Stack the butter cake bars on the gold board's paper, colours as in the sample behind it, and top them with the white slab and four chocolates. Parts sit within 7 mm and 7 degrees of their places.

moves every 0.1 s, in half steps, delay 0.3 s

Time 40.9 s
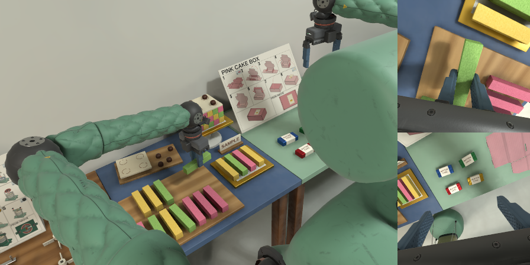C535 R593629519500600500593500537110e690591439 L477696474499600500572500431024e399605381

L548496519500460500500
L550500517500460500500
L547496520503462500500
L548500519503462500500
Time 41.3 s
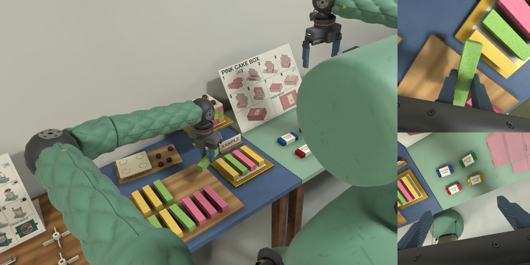C535 R593629519499600500593500537110e690592439 L487696479499600499589500454023e406605388

L547500517500462500500
L546500518500460500500e549514537
L548500519500460500500e552512537
L548500519501462499500e550512536
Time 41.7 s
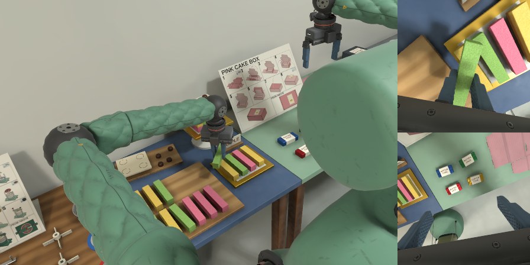C535 R593628519499600500593500537110e690592439 L497696483499600500598501480023e413606394

L550502517501462499500
L547500517500460500500
L547500517500460500500
L548500519501462499500
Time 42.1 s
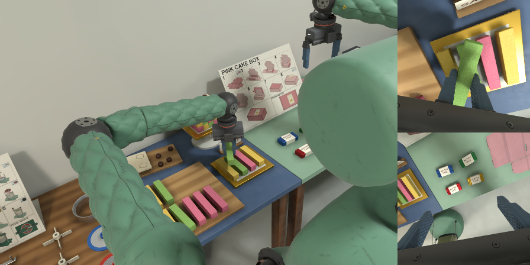C535 R593628519499600500593500537110e690592439 L508697487500600500600500508023e422607400

L547500520503462500500e555512532
L547502517500462500500
L546502516500464500500
L539504514500474500500
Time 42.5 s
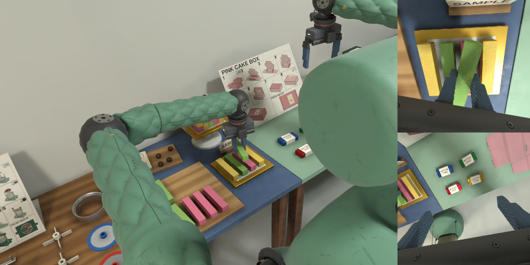C535 R593628519499600500593500537110e690592439 L519698492499600500592500539023e430608405

L531508510503484500500
L518506505
L506500500500498500500
hold
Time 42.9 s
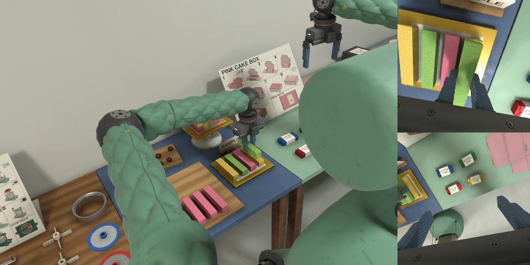C535 R593628519499600500593501537110e690592439 L526699495499600500585501553023e438610409

hold
hold
L499512499501500499500
L499526499
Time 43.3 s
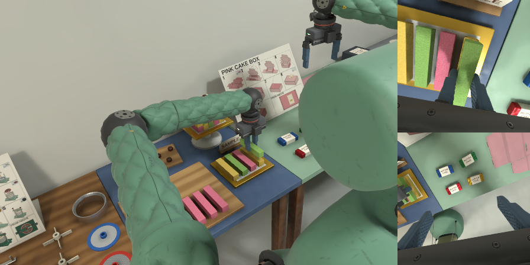C535 R593628519499600500593500537110e690592439 L527700496499600500584501554023e439610410

L497526497
L499510499501500499507
hold
hold
hold
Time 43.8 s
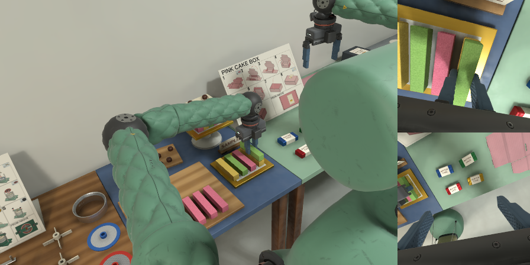C535 R593628519499600500593500537110e690592439 L527705496500600500584500554023e439613410

hold
hold
L499472496
L495448494
L475438487500500500500e486474496
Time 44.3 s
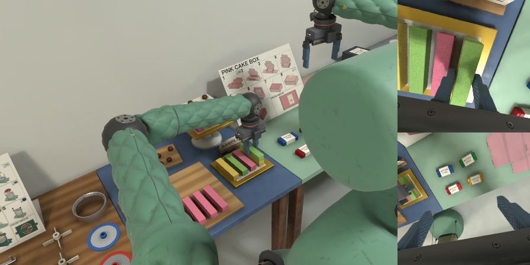C535 R593628519499600500593500537110e690592439 L527705496500600501584499554030e439613409

L451448474e467474484
L422470460e440490468
L404490451500500500503e425502457
Re488504511 L394502447e424506450
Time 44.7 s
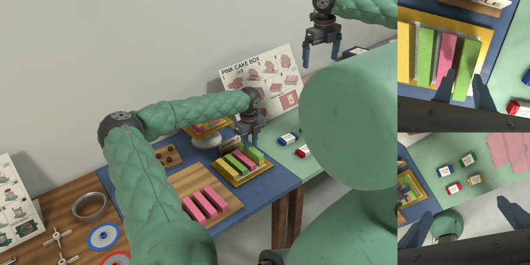C535 R593628519499600500593501537110e689593439 L524696494500600501584500554030e433607407

L394504447e428506452
L397508447497498500500e431508449
L396502448e427506442
L397504447e431508440
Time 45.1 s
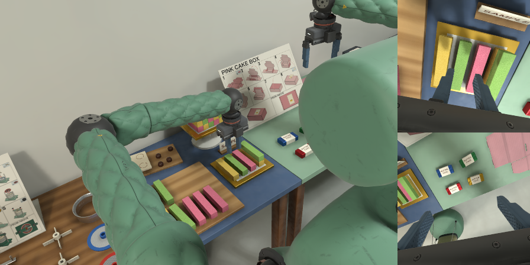C535 R592628519499600500593500537110e690593439 L504694485500600501584499554033e416605396

L394504447e436504439
L393508445e439506437
Re485502510 L398504448e440508438
L394506447e442508431
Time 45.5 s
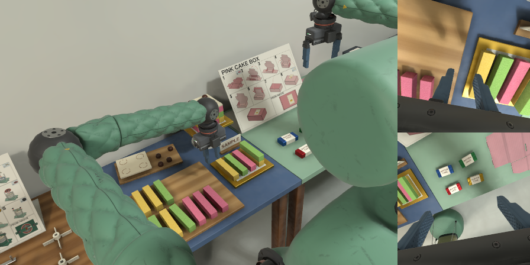C535 R593628519499600500593500537110e690593439 L480696473500600500584500555033e399604381

L396506448e447508434
L397510447500498500500e452510433
L397506450
L400516447
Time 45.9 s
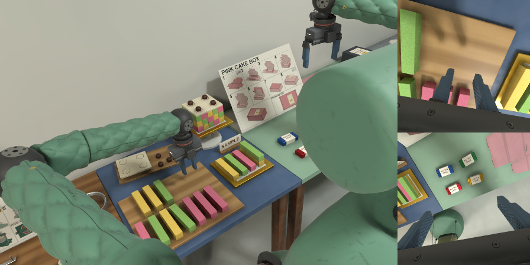C535 R593628519499600500593500537110e690593439 L462697464500600500584500555033e386605366

L404516451
L425520460e476512455
Re484498512 L448518471e486508478
L475508487499500501500
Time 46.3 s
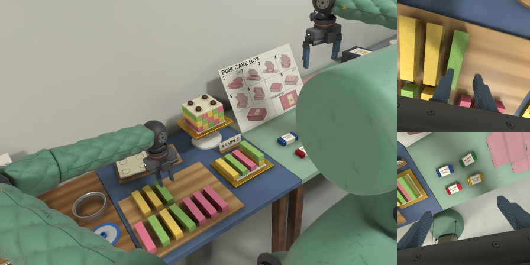C535 R593628519499600500593501537110e690593439 L441700454500600500583499555033e376606349

hold
hold
hold
L500522497
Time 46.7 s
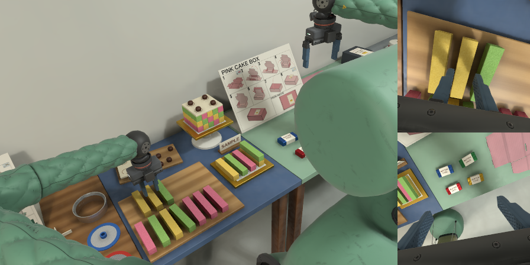C535 R593628519499600500593500537110e690592439 L432703449500600500583500556033e373606344

L499544496
L499542496503500500500
L499522499
L499506499
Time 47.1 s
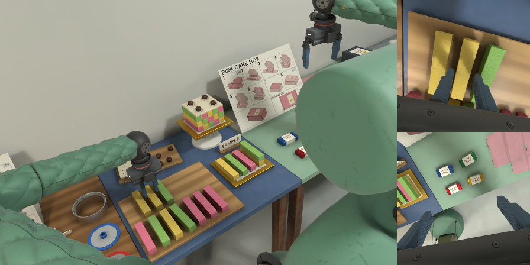C535 R593628519499600500593500537110e690592439 L432708449500600499583500556033e374609345

L499500499500500500500
hold
L499498496500500500489
hold
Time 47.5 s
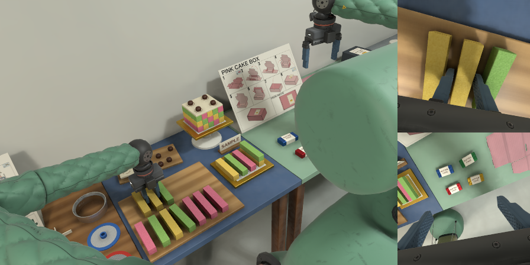C535 R593628519499600500593500537110e690592439 L432711449500600501583500556033e374610345

hold
L499498499
hold
hold
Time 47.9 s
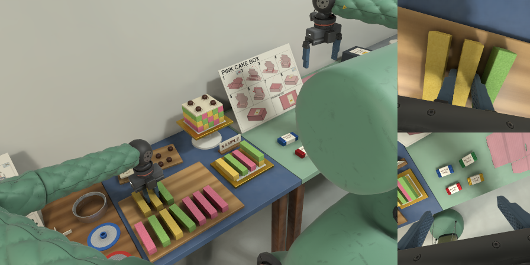C535 R593628519499600500593500537110e690592439 L432711449500600500583500556024e374610345

hold
L499482499
L501466499
Re485500510 L507442502e505478512
L522430507e511470522
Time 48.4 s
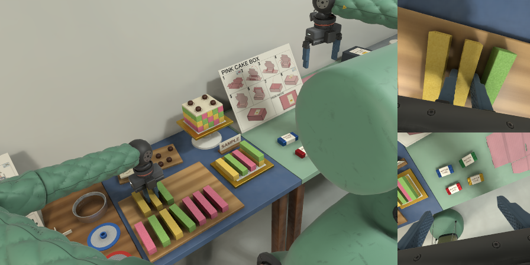C535 R593628519499600500593500537110e690592439 L432711449500600500583500556023e374610345

L547432520e523476544
Re485506513 L572448530e534486563
L590470541e545496581
L598488544e554506591
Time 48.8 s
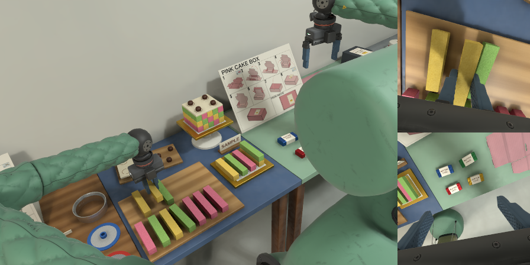C535 R593628519499600500593500537110e690592438 L436698451500600501583500556023e375604347

L602496546e559510592
L601496545e562510592
L597496543e564514585
L599492546501502499500e568508586
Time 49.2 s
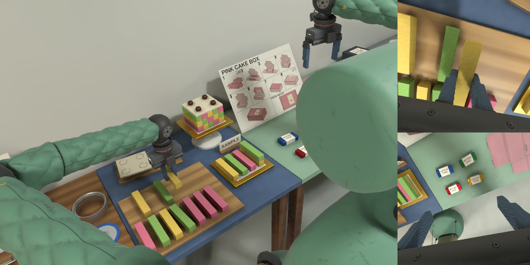C535 R593628520499600500593501537110e690592439 L456695461500600500583500556023e384602362

L599502543e571520584
L599494546e577512581
L599502543e583518582
L598498544500500500500e584518578
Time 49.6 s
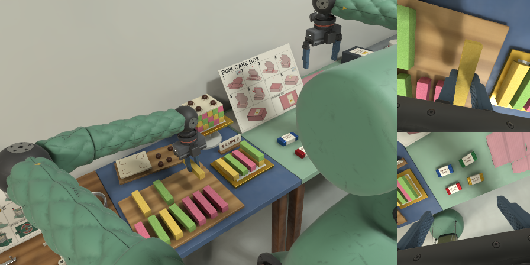C535 R593628519499600500593500537110e690591439 L478694472500600500584500555023e396603378

L599494546e587516575
L599502543e589524571
L597504543e589528565
L592502541501502499500e588526561
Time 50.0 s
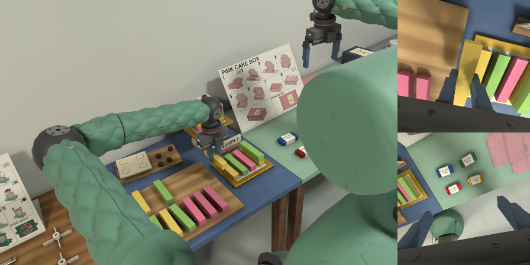C535 R593628520499600500593501537110e690592439 L497695480500600500584500555023e411604392

L572506530e575524549
L550508520e559522536
L522502510
hold
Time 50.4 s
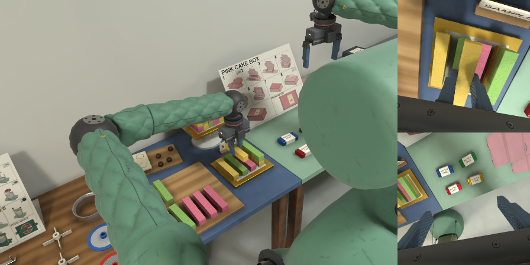C535 R593628519499600500593501537110e690592439 L515697489500600500584500554023e427607403

hold
L500496497500500500500
hold
L501500499
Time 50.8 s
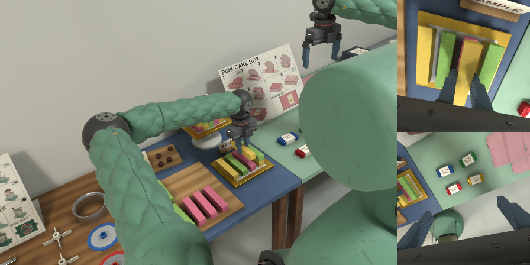C535 R593628519499600500593500537110e690592439 L518697490500600500584500554023e429608405

L499522499
L500542497
L499538496
L500518497501500501507
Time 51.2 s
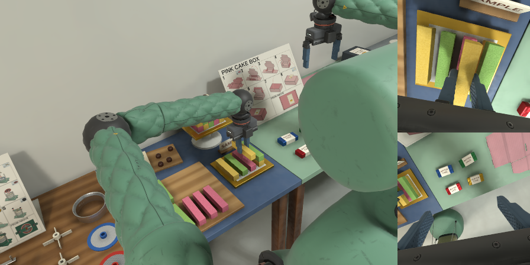C535 R593628519499600500593501537110e690592439 L518701490500600500584500554023e430609405

L499502499
hold
hold
hold
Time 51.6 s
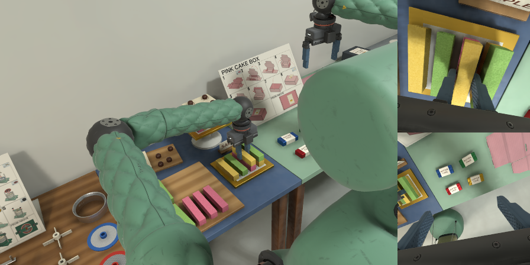C535 R593628519499600500593500537110e690592439 L518705490499600500584500554030e431612405

hold
L497472497
L496448493e503480503
L486436475
L473448452
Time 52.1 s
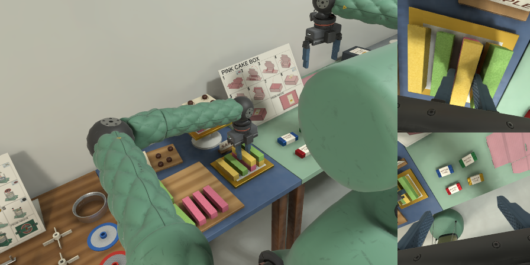C535 R593628519499600500593500537110e690592439 L518704490499600500584501554030e431612405

L453470429499498499500
L443492411499498499504e432496456
Re488502511 L439508404e431500449
L441512403e432500448
